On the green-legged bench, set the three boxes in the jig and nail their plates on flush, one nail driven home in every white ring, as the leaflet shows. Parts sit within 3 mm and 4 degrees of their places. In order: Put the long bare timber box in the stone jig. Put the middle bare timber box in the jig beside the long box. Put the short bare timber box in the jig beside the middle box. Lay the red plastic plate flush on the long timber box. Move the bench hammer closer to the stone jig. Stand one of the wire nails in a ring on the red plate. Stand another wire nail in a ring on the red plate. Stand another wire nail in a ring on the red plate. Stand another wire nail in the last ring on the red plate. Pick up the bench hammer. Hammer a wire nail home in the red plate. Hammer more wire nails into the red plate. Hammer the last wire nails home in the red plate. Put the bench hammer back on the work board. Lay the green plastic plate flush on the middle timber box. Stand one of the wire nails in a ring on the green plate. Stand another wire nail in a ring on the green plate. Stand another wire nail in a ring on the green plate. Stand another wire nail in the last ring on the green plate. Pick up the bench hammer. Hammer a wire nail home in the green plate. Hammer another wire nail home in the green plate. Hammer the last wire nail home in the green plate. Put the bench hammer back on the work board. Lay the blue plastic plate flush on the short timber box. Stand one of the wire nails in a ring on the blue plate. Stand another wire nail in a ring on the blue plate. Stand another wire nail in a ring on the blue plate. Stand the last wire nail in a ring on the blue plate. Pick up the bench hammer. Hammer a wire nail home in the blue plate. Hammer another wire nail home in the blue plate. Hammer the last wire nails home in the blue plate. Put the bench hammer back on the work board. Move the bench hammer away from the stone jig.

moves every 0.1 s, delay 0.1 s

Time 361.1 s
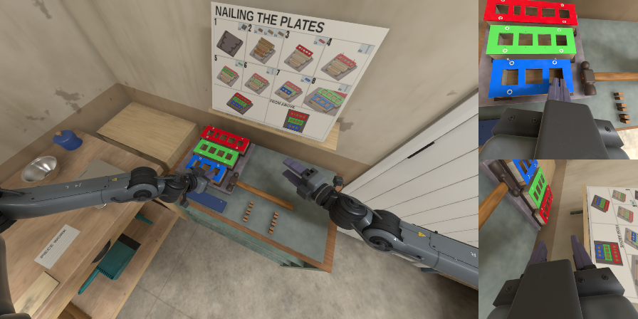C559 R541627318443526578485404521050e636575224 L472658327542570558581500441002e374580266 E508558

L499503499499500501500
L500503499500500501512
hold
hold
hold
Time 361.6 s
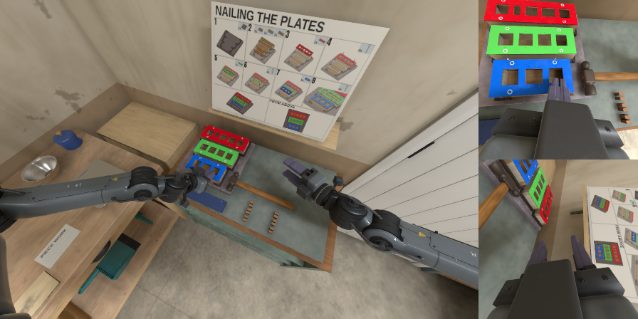C559 R541627318443526578485404521050e636575224 L472659327541571558581501441014e374580266 E508558

hold
hold
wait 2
L500492500
L501485499
L508483491500502499500
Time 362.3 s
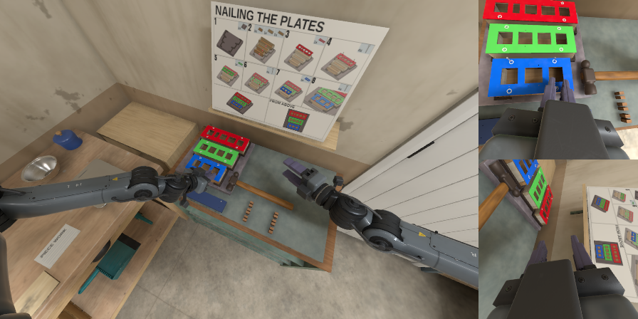C559 R541627318443526578485404521050e636575224 L472658326541571558581501441014e374580266 E508558

L518484481500505499500
L526489471500507500500e507495508
L530496465500508500500e511498511
L521514466499507500500
L509529470499504500500
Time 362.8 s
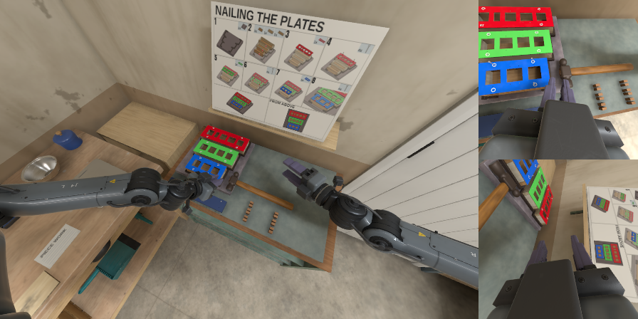C559 R541627318443526578485404521050e636575224 L482651315547570554575501434014e376577268 E508558

L499534477500502500500
L495531484
L495522491
L497513496
L499506498
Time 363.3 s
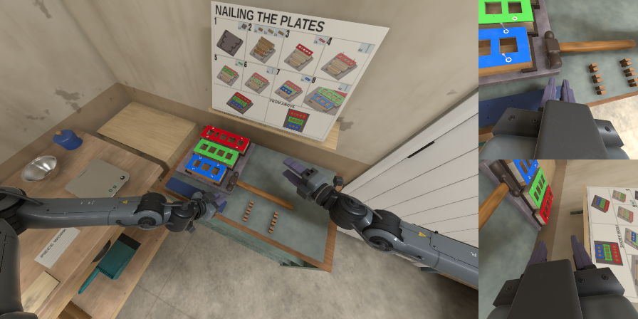C559 R541627318443526578485404522050e636575224 L483667303549571551572500431014e376588266 E508558

hold
hold
hold
hold
L500506501
L500512501e503504502
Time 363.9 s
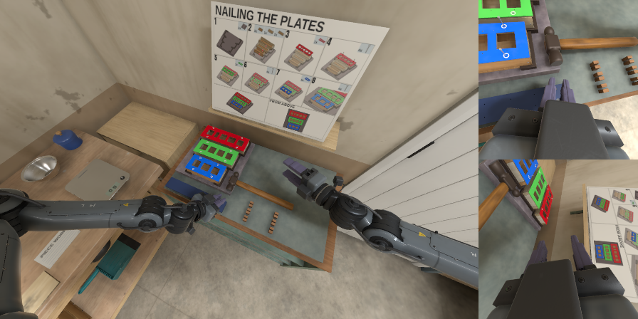C559 R541627318443526578485404521050e636575224 L483668303549571551572500431014e376588266 E508558

L500513500e504503503
L500510500
hold
L500502500
hold
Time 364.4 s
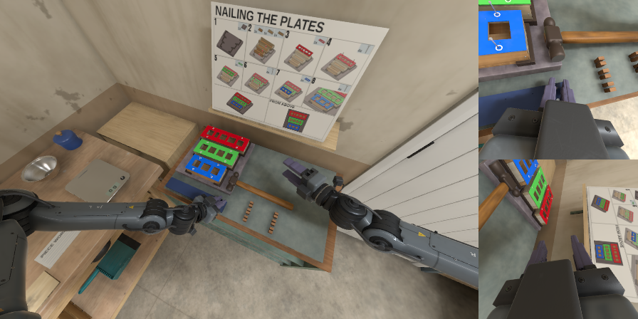C559 R541627318443526578485404521050e636575224 L483673303549571551572500431014e377590266 E508558

L500500500499500500486
hold
hold
hold
hold
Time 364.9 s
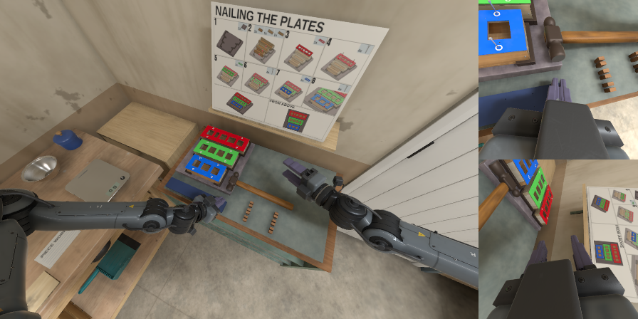C559 R541627318443526578485404521050e636575224 L483673303549571550572500431002e377590266 E508558

hold
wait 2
L500494500
L500487500
L501479502
L501471504
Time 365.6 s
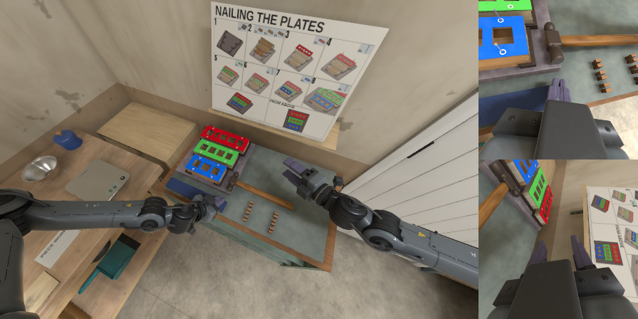C559 R541627318443526578485404521050e636575224 L483669303549571550572500431002e376589266 E508558

L497463509
L491460514500499500500e491475496
L477472522500497500500e485479488
L464488529501496500500e481489478
L458498531501495499500e480493475
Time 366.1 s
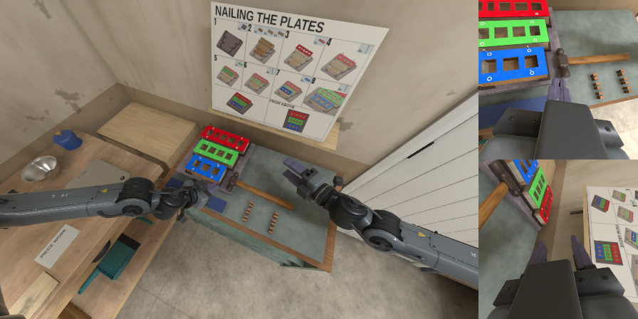C559 R541627318443526578485404521050e636575224 L476652311548571552574500433002e371578263 E508558

L457500532500495499500e483495477
L457501533500495500500e486498480
L460501532501495500500e490497485
L469504529501496500500
L480507527
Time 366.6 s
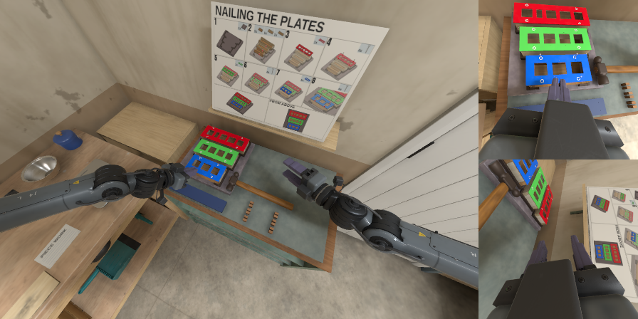C559 R541627318443526578485404521050e636575224 L452653330543570557580500440002e363576251 E508558

L493508520500499500500
L501507512
L503504505
hold
hold
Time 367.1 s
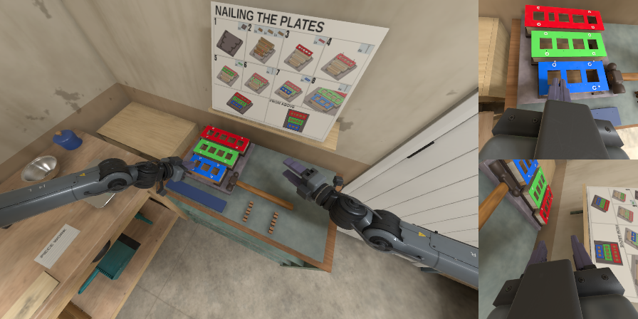C559 R541627318443526578485404521050e636575224 L450656337543570558581500441002e365577254 E508558

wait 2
L500503500
L500505499
L500505499
L500503499
L499502499
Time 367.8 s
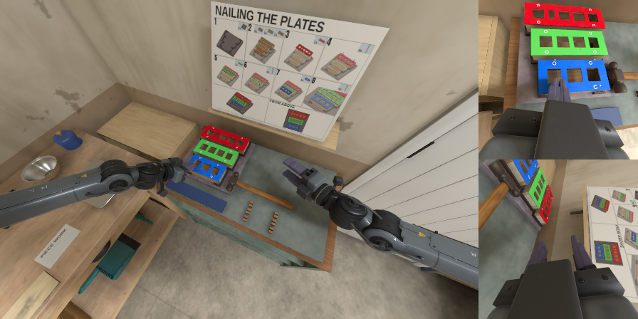C559 R541627318443526578485404522050e636575224 L450657336543570558581500441002e365577254 E508558

L499503499
L499505498
L499506498499500501500
L499507498
L499507497
